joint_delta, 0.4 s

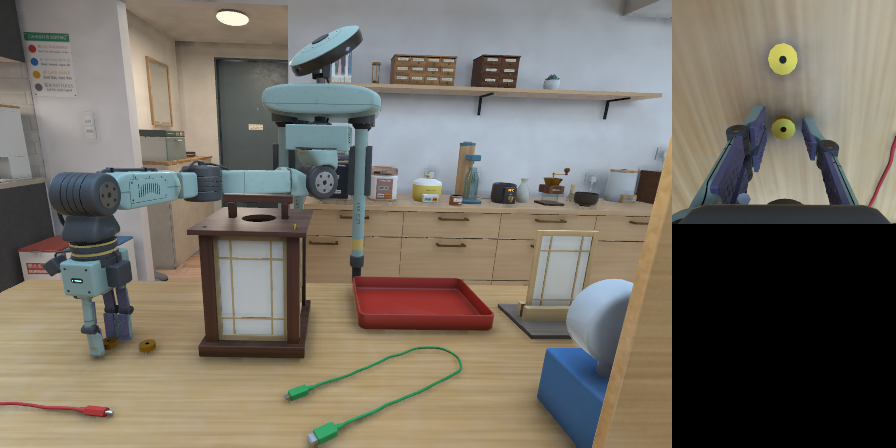R joints 50 91 -86 56 89 -94 -86, 845 -253 822, 0 0 -100, 100 3 0, 40. Torso joints 612. Base. Camera 1322 183 1159, -97 -10 -24, -11 99 3

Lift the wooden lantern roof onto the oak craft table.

R507541524530525459522500 B500500500
